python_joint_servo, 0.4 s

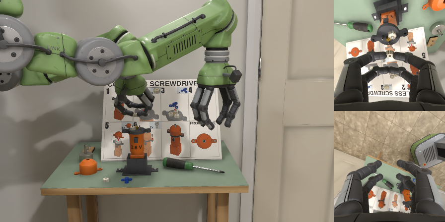R joints 30 3 63 48 118 150 -63, 489 -435 210, 0 0 -100, -88 48 0, 33, tips 18 -24 147, 18 24 147, -18 24 147, -18 -24 147. L joints -47 20 29 60 113 118 111, 547 -131 187, 47 17 -87, -35 94 0, 11, tips 18 14 131, 18 -13 131, -18 -6 130, -18 6 130. Torso joints 753. Base. Camera -253 -808 418, 80 56 -21, 57 -82 -1
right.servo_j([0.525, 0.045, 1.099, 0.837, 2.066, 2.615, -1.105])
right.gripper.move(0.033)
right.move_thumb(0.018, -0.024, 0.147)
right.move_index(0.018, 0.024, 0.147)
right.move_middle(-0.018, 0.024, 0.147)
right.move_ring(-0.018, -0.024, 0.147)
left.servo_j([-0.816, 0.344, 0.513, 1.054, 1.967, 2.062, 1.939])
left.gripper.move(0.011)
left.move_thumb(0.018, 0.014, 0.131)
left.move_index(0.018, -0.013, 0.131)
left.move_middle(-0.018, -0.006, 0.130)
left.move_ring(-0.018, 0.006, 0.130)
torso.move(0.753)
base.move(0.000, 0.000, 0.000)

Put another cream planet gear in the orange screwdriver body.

left.servo_j([-0.808, 0.358, 0.465, 1.040, 2.004, 1.999, 1.996])
left.gripper.move(0.000)
left.move_thumb(0.018, 0.010, 0.129)
left.move_index(0.018, -0.008, 0.128)
left.move_middle(-0.018, -0.003, 0.128)
left.move_ring(-0.018, 0.003, 0.128)
